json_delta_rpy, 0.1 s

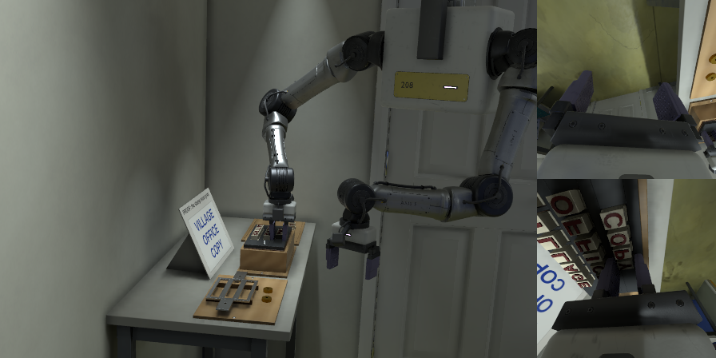R 224 -385 90, 0 0 -100, -50 87 0, 26. L 449 -2 139, 0 0 -100, 0 -100 0, 94. Base. Camera 1644 666 612, -78 -60 -19, -62 79 3

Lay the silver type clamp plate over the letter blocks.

{"right": {"position": {"x": 0.2, "y": 0.0, "z": 4.9}}}
